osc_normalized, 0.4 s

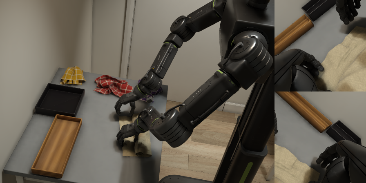R 448 -50 42, 3 13 -99, 98 18 6, 36, tips 12 15 105, 18 64 105, 3 63 105, -11 64 102, -23 66 91. L 405 74 15, -9 -12 -99, -100 -1 9, 40, tips 12 -13 104, 18 -66 105, 3 -65 105, -11 -66 102, -23 -68 92. Base. Camera 336 1093 1111, 5 -78 -63, -98 -15 11

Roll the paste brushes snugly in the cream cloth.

[0.000, 0.000, 0.000, 0.000, 0.000, 0.000, 0.11, 0.000, 0.000, 0.000, 0.000, 0.000, 0.000, 0.000, 0.000, 0.000, 0.000, 0.000, 0.000, 0.000, 0.000, 0.000, -0.001, 0.004, 0.007, 0.000, 0.000, 0.000, 0.00, 0.006, -0.015, 0.000, 0.000, 0.008, 0.000, 0.001, 0.002, 0.000, 0.000, 0.020, 0.000, 0.000, 0.014, 0.000, 0.000, 0.000, 0.000]
